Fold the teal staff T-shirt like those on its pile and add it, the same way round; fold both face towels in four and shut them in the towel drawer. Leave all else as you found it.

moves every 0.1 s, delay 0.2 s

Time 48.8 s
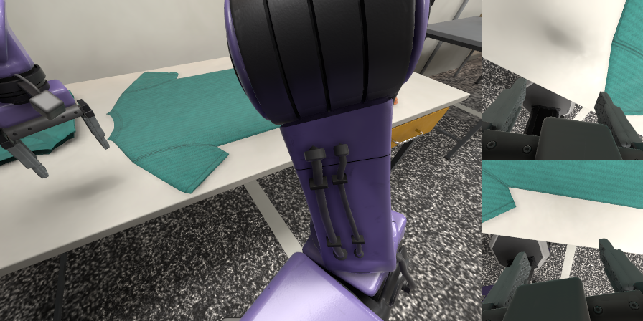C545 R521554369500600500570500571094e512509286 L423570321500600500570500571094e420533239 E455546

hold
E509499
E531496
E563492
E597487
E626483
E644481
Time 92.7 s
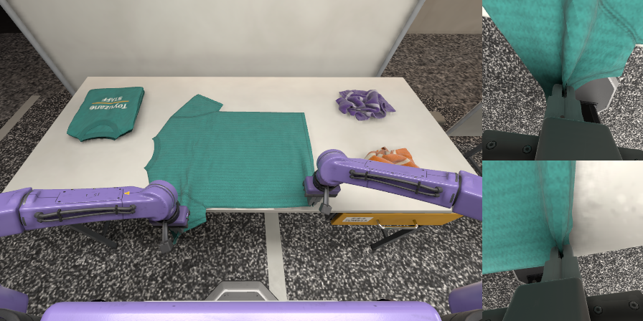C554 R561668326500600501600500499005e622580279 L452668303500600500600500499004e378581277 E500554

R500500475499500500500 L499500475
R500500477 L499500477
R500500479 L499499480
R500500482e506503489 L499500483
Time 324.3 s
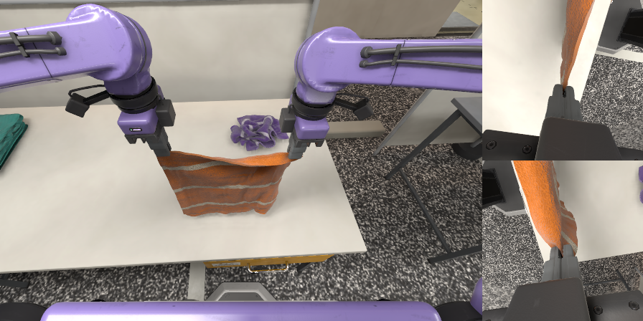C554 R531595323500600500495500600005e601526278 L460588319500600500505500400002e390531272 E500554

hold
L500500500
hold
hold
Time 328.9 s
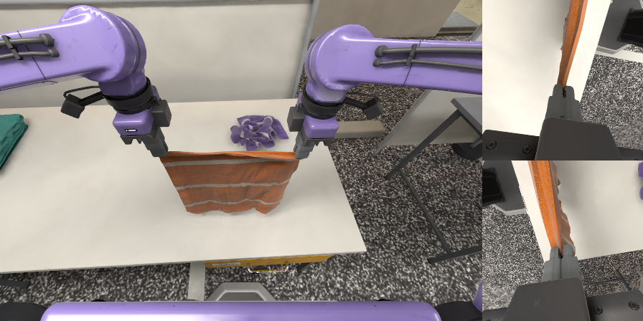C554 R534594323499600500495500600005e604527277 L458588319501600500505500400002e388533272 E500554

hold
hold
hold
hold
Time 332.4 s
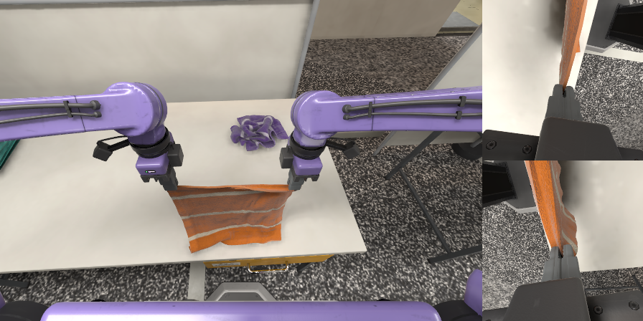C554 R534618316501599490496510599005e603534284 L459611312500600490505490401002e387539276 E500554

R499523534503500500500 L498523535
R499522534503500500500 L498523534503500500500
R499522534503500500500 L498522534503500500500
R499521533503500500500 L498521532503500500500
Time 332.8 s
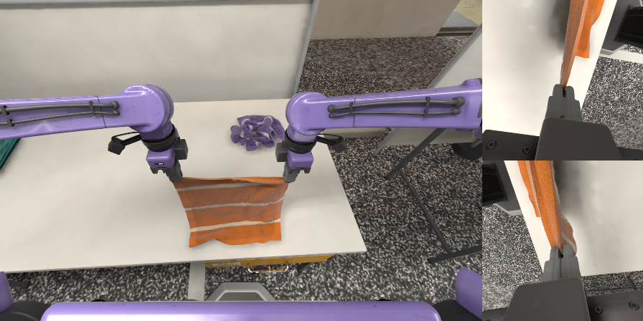C554 R533625326501600493496507600005e600537289 L459618322500600493505493400002e390543282 E500554

R499520532503500501500e491517515 L498520532503500500500
R499520531503500500500e491517514 L498520531503500500500
R499519531503499500500 L498519531503500501500
R499519530503500500500 L498519530503500501500
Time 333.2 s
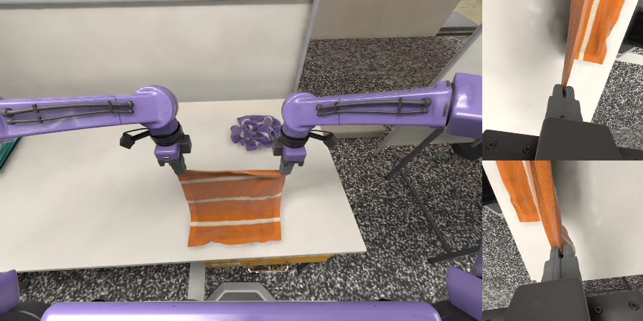C554 R533631336500600495496505600005e596542294 L458625332501600495505495400002e393546287 E500554

R499518529503500500500 L498518529503500501500e509512513
R499517528503500500500 L498517528503500500500
R499516527503500500500 L498516527503500500500
R499515526 L498515526
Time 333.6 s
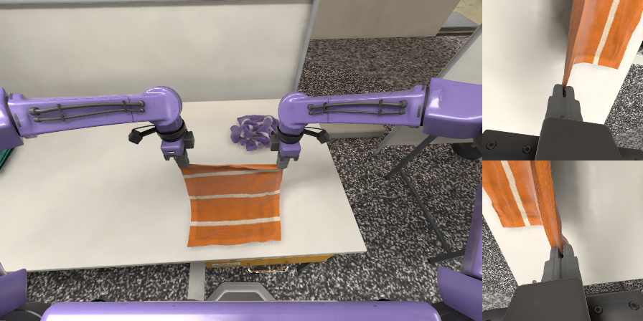C554 R532638346500600498495502600005e592548299 L458631342500600498505498400002e396550292 E500554

R499514525 L498514525
R499513524 L499513523
R499513523 L499513522
R499512521e491517508 L499512521
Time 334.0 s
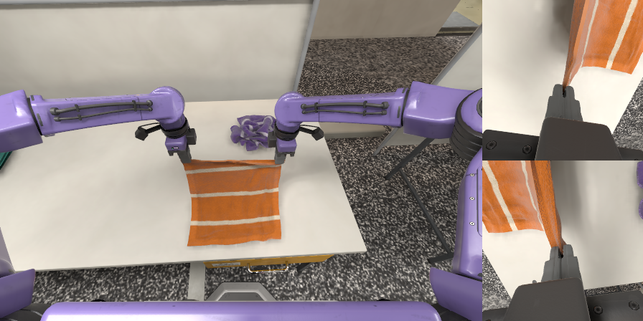C554 R532642352500600499495501600005e589551302 L458636349500600499505499400002e399552295 E500554

R500512520e492516507 L498512521
R500511519 L499511520
R500510518 L499510518
R500507513 L499507512
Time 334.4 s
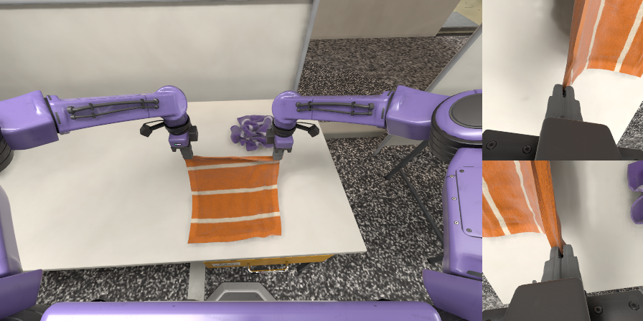C554 R531646359500600499495501600005e585556305 L457640355500600499505499400002e403555298 E500554

hold
hold
hold
hold
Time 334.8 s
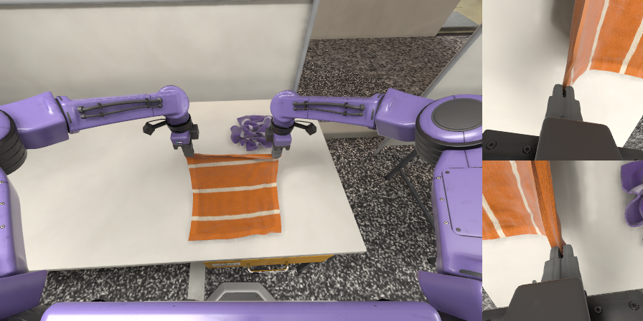C554 R531648363500600499495501600005e583559306 L457642359500600500505500400002e405558300 E500554

hold
hold
hold
R501501492 L501500491e494502497
R501503483 L502500481
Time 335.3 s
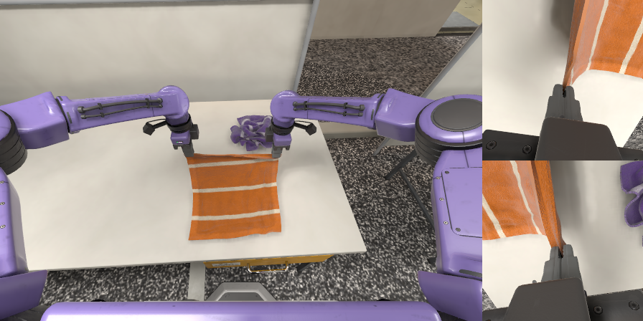C554 R531648363500600500495500600005e583559306 L457642359500600500505500400002e405558300 E500554

R501505475 L502501470
R501504470 L502501465
R502504468 L501501462
R502504467 L502502462
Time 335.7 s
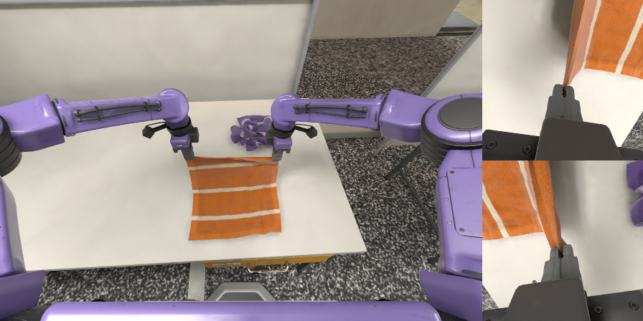C554 R531649359500600500495500600005e584558305 L457642355500600500505500400002e403557299 E500554

R502506468e514494493 L501506463e486497489
R501509469 L501510463e486501490
R501512471 L501514464
R501514472 L501516465
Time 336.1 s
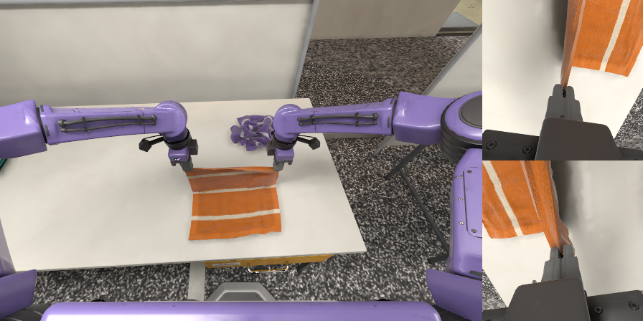C554 R532651350500600500495500600005e588554303 L458643344500600500505500400002e398555295 E500554

R501515473 L501518467
R501515474 L501518468
R501515476 L501519470
R501516477 L500520471
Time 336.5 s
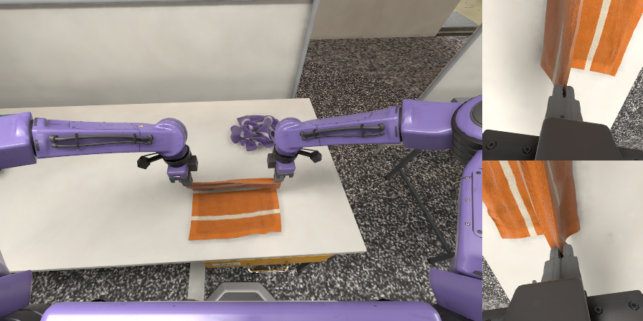C554 R532654341500600500495500600005e591554302 L458648333500600500505500400002e394556293 E500554

R501517478 L500521472e495509498
R501517479 L500521473
R500518479 L500522474
R501518480e503508501 L500523475
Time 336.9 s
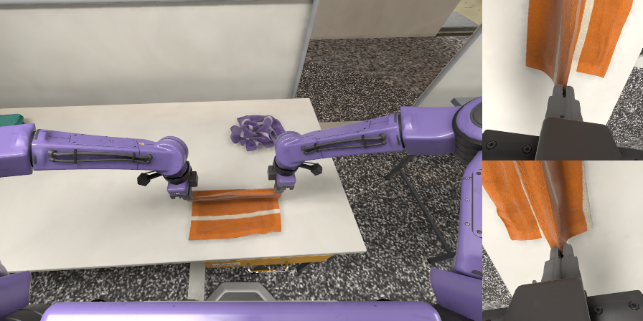C554 R532659333500600500495500600005e592554302 L459654324500600500505500400002e393557292 E500554

R500520481e502509502 L500524476
R501520482 L501525477
R501521482 L501526478
R501522483 L500527479e502516504
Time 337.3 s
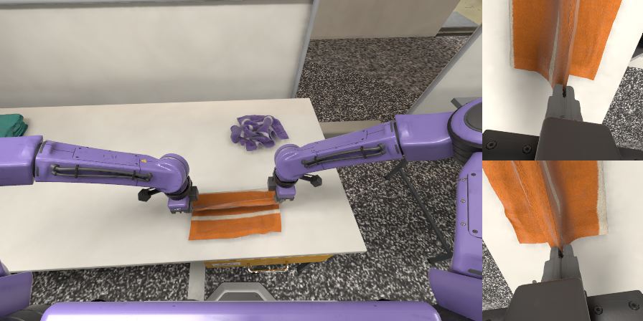C554 R532665327500600500495500600005e592556302 L459661316500600500505500400002e392560292 E500554

R500523484 L500528480e502519504
R500524484 L500530480
R500525484 L500531481
R500525486 L500531483
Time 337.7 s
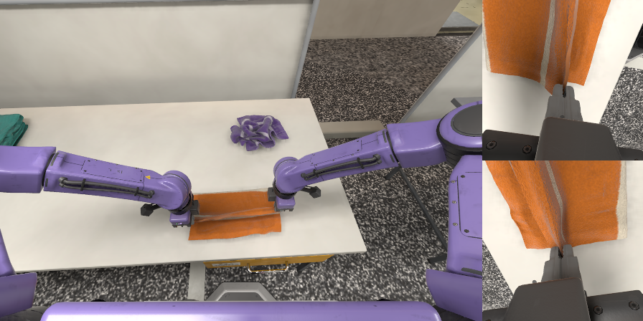C554 R532672322500600500495500600005e591559303 L459669309500600500505500400002e393565293 E500554

R500519490 L500523488
hold
R501504497
hold
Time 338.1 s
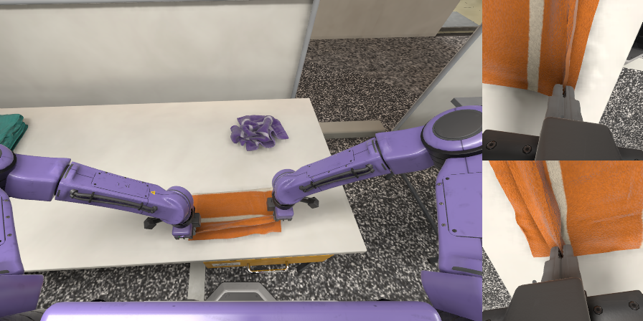C554 R532679318500600500495500600005e589563305 L459678304500600500505500400002e394570295 E500554

hold
hold
R500503499 L499503499504500501500
R500505498 L499506497509500501500
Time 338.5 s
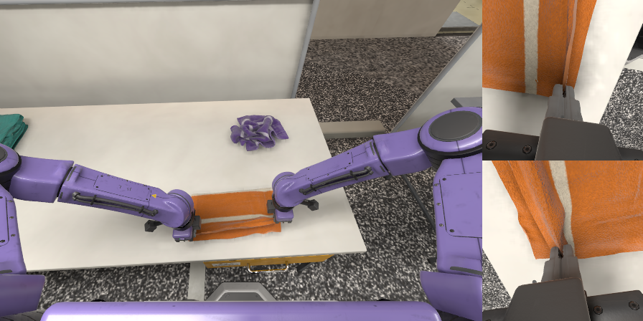C554 R533680317500600500495500600005e588564305 L459679303500600500505500400002e395571295 E500554

R500506496 L499508496512500501500
R501506495501500500507 L500507495513500501510
R501504494 L500504494510500500500
R501503493500500500512e504504499 L501501494506500500519
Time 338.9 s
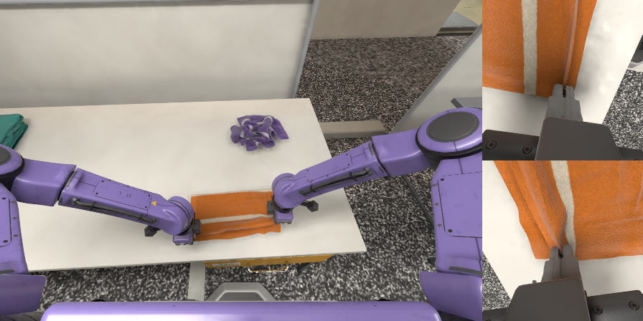C554 R532681316500600500495500600007e588564305 L459681302500600508505508400002e395572295 E500554

R501502492e503503499 L501499493
R500501492499500500509 L501498492501500500505
R500499489 L501499490499500500500
R500499487500500500509 L501499488497500500506
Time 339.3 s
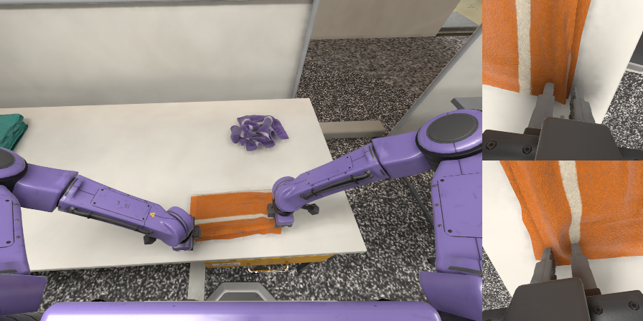C554 R533682314500600500495500600033e589565305 L459681300499599515505515401029e394574295 E500554

R500499487 L500499489496500500500
R501498489 L500498491496499500500
R503495493500502500500 L499496494496497500500
R505491497500505500500 L498492497495495499500e494496495
